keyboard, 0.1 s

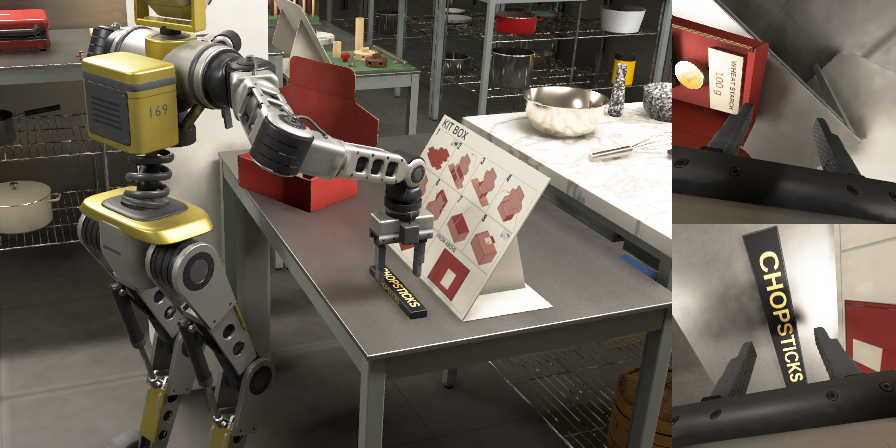R 136 734 1492, 0 100 0, 94 0 35, 66. L -234 644 2138, 12 99 1, -75 8 65, 67. Base. Camera 1583, 1 39 92, 100 -2 0

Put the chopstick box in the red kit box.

R> f10
